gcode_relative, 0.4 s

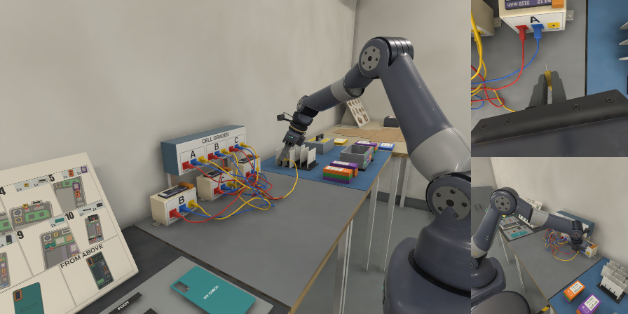R 610 -265 109, 41 11 -90, 24 -97 0, 10. Base. Camera 141 654 410, 59 -76 -28, -80 -60 -4

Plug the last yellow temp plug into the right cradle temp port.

G91 G1 X67.8 Y-1.9 Z-28.0 A0.2 B0.3 C-12.2 S0.0
